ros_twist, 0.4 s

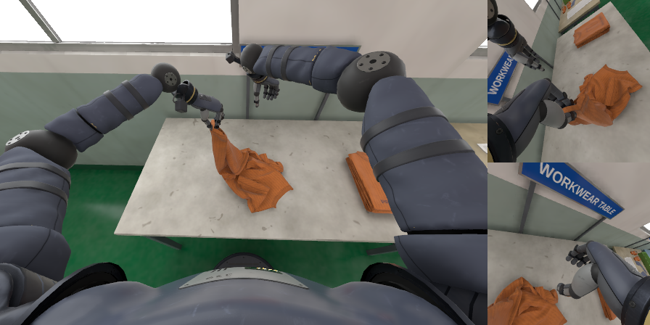R 729 -75 384, 0 0 -100, 81 -59 0, 52, tips 15 13 125, 21 81 126, 4 80 125, -13 81 122, -28 83 110. L 586 109 366, 0 0 -100, -34 94 0, 0, tips 15 -35 124, 22 -49 125, 3 -49 127, -13 -47 122, -28 -90 109. Base. Head 0 55. Camera 123 0 792, 57 0 -82, 0 -100 0

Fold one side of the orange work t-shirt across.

right_twist: {linear: {x: -0.028, y: -0.023, z: -0.001}, angular: {x: 0.00, y: 0.00, z: 0.05}}
right_gripper: {position: 0.052}
right_thumb: {thumb_x: 0.000, thumb_y: 0.000, thumb_z: 0.000}
right_index: {index_x: 0.000, index_y: 0.000, index_z: 0.000}
right_middle: {middle_x: 0.000, middle_y: 0.000, middle_z: 0.000}
right_ring: {ring_x: 0.000, ring_y: 0.000, ring_z: 0.000}
right_little: {little_x: 0.000, little_y: 0.000, little_z: 0.000}
left_twist: {linear: {x: -0.009, y: 0.066, z: -0.008}, angular: {x: 0.00, y: 0.00, z: 0.15}}
left_gripper: {position: 0.000}
left_thumb: {thumb_x: 0.000, thumb_y: 0.000, thumb_z: 0.000}
left_index: {index_x: 0.000, index_y: 0.000, index_z: 0.000}
left_middle: {middle_x: 0.000, middle_y: 0.000, middle_z: 0.000}
left_ring: {ring_x: 0.000, ring_y: 0.000, ring_z: 0.000}
left_little: {little_x: 0.000, little_y: 0.000, little_z: 0.000}
cmd_vel: {linear: {x: 0.000, y: 0.000}, angular: {z: 0.000}}
head: {pan: 0.00, tilt: 0.00}
